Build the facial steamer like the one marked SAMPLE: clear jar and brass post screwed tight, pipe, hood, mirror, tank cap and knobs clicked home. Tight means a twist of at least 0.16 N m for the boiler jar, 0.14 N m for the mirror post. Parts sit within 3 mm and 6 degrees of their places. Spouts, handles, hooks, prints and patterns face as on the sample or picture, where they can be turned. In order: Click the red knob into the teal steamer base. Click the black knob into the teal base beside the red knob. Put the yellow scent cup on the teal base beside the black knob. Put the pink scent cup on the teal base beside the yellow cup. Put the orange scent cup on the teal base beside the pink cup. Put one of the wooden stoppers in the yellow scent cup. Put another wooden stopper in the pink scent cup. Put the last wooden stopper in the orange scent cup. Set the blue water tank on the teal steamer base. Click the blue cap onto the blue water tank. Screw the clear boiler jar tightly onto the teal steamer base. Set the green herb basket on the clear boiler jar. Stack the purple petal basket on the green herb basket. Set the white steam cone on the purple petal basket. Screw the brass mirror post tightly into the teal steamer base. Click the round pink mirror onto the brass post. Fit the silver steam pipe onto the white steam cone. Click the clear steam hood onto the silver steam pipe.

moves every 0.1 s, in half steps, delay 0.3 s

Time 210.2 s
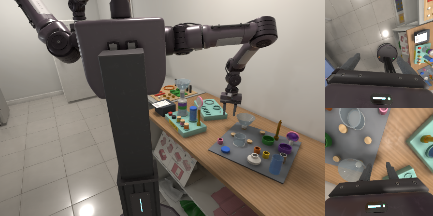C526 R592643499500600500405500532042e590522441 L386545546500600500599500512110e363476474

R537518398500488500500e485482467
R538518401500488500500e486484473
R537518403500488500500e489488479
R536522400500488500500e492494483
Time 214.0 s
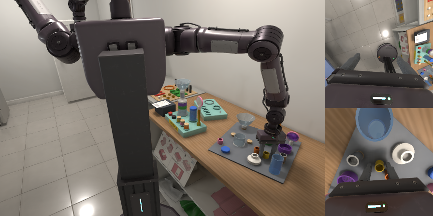C526 R617664438500600500400500506037e581531418 L386545546500600500599500512110e363476474

hold
R499492497
R498478499
R497458501
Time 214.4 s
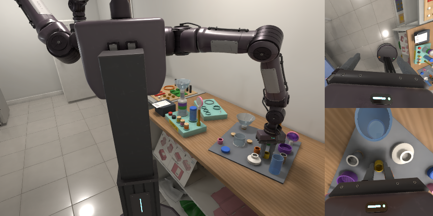C526 R616664438500600500400500506026e581531418 L386545546500600500599500512110e363476474

R495434504
R486432527e487452487
R472454560e495474497
R462474587e507494511
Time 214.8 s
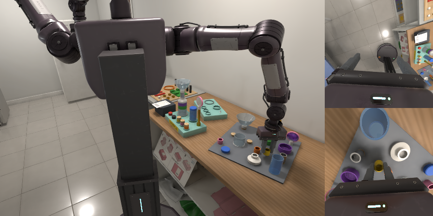C526 R616655439500600500400500506026e579523416 L386545546500600500599500512110e363476474

R459484597e516504524
R459486597e518506528
R460486595e520512532
R458486594e521516534
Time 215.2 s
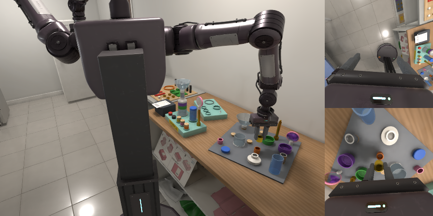C526 R609647456500600500400500506026e580520418 L386545546500600500599500512110e363476474

R458484594e522518540
R456486593
R458488594
R460494595
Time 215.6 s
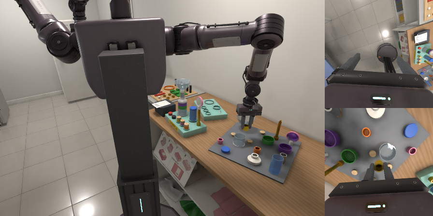C526 R600645477500600500400500506026e584523425 L386545546500600500599500512110e363476474

R460498595e524526576
R458502594e519526580
R458506594
R458510594
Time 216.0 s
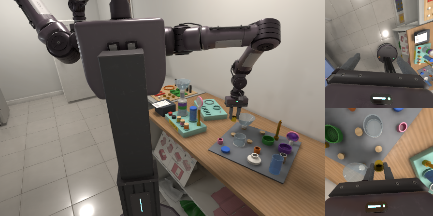C526 R591643498500600499400500506026e590528440 L386545546500600500599500512110e363476474

R458510594
R458510594
R458510594
R458508594
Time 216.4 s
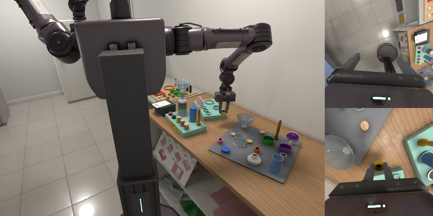C526 R583646520500600499400500506026e592531461 L386545546500600500599500512110e362476474

R458508594e469512603
R459510592e461508601
R460508591
R466506578
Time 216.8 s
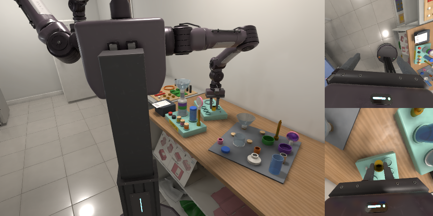C526 R574648541500600499400500506026e587534483 L386545546500600500599500512110e362475474

R474504557
R483502534
R489500517
R494500506
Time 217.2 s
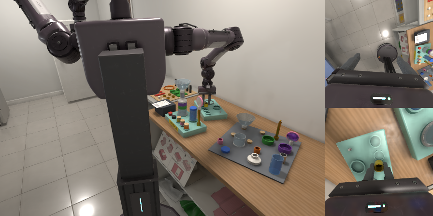C526 R566650559500600499400500506026e579537500 L386545546500600500599500512110e362476474

R497498501
hold
hold
hold
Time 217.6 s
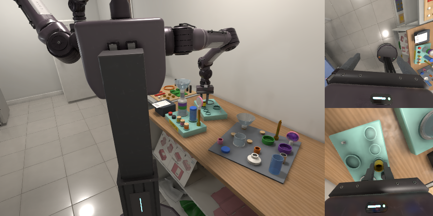C526 R565651562500600500400500506026e577537502 L386545545500600500599500512110e362476473

R499504497
R501512498
R499514497
R498512496
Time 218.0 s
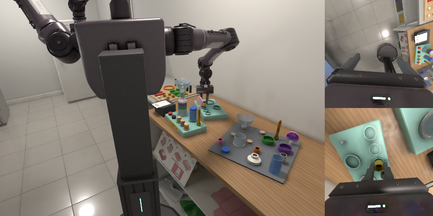C526 R565651562500600500400500506026e577538502 L386545546500600500599500512110e362476474

R499514497
R498514499
hold
R498502496
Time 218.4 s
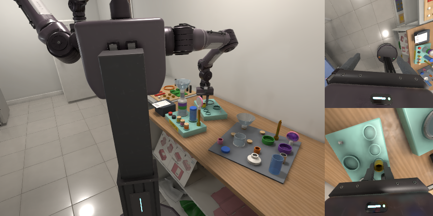C526 R565655562500600500400500506026e575539503 L386545546500600500599500512110e362476474

hold
hold
R499502497500500500516
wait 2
R499500497
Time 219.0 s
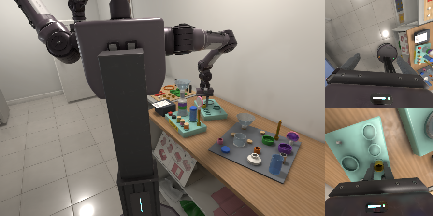C526 R565656562500600500400500506026e575540504 L386545546500600500599500512110e362476474

hold
hold
R498482496
R498458496
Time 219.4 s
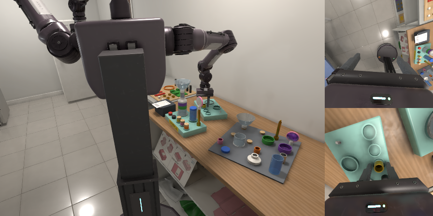C526 R565656562500600500400500506042e575540504 L386545546500600500599500512110e362476474

R502448485
R513452463
R522470438
R528492416
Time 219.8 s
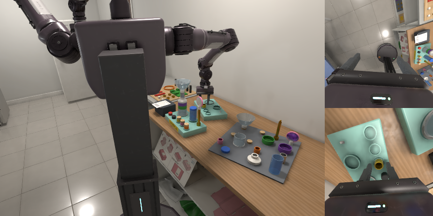C526 R566649561500600500400500506042e578537500 L386545546500600500599500512110e362476474

R531506404
R531510401
R526508401
R520508399
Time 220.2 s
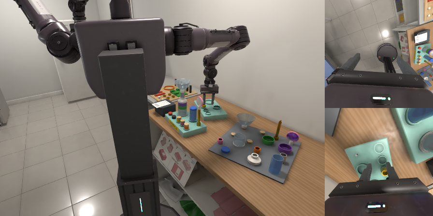C526 R572647544500600500400500506042e586534485 L386545545500600500599500512110e362476474

R514508398
R509510398
R505510397e504490422
R498510397e502490421
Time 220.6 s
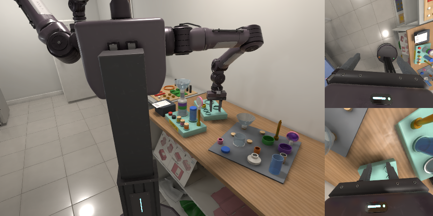C526 R577649523500600500400500506042e591532466 L386545546500600500599500512110e362476474

R491510398e496486427
R485510399e492482434
R481514399
R477516401e492468464
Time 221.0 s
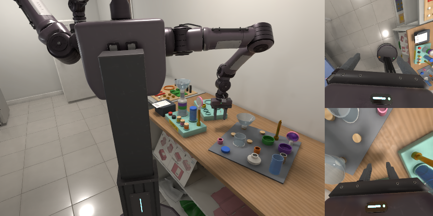C526 R577651500500600500400500506042e591529449 L386545546500600500599500512110e363476474

R478514406e495460492
R479514416e499462506
R481512436e500476514
R488506459e501486517
